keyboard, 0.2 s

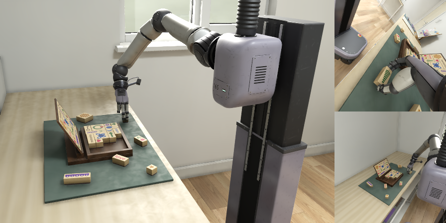R -169 546 1311, 0 100 0, 17 0 -99, 49, tips 13 7 104, 20 68 105, 5 68 105, -8 34 55. Base. Camera 580, 1 37 93, 100 -3 0

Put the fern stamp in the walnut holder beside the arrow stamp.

> x16 thumb 0 2 0 index 0 -1 0 middle 0 -2 1 ring 0 0 -2
